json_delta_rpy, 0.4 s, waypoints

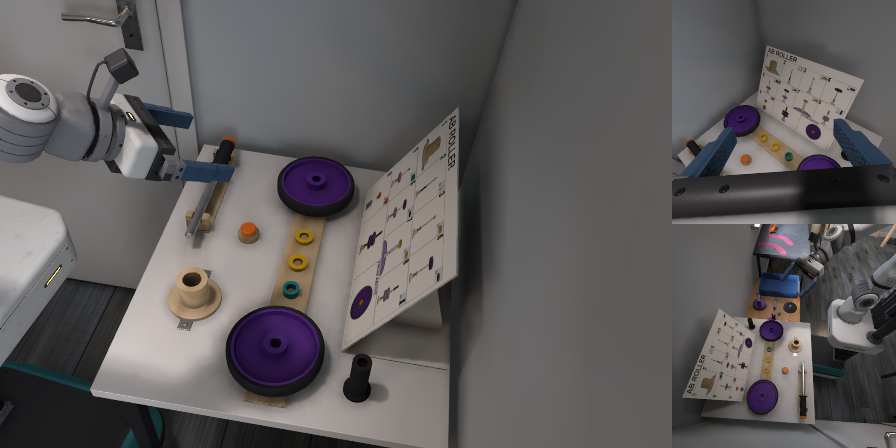R 442 166 442, 56 66 -51, 76 -65 -1, 107. Camera 729 -376 952, -13 67 -73, 96 26 7

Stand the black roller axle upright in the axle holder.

{"arm": {"position": {"x": -19.9, "y": 36.9, "z": -36.8}, "rotation": {"roll": -13.1, "pitch": -9.5, "yaw": 16.7}, "grip": 0.90}}
